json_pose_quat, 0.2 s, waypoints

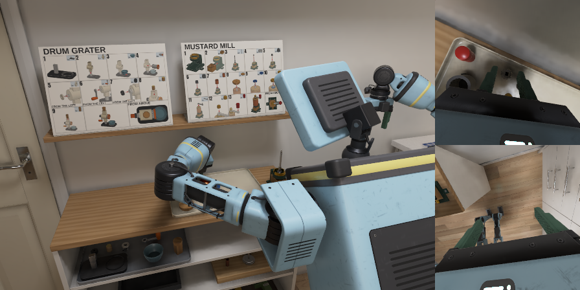R 437 -334 275, 0 0 -100, 0 -100 0, 110. L 662 364 41, 49 10 -86, 20 -98 0, 43. Base. Camera -441 551 674, 89 -23 -40, -26 -97 -1
{"right": {"position": [0.437, -0.334, 0.275], "rotation": [0.000, 1.000, 0.000, 0.000], "gripper": 0.110}, "left": {"position": [0.662, 0.364, 0.041], "rotation": [0.026, -0.961, -0.097, -0.259], "gripper": 0.043}, "base": [0.000, 0.000, 0.000]}

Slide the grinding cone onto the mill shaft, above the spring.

{"left": {"position": [0.667, 0.364, 0.027]}}
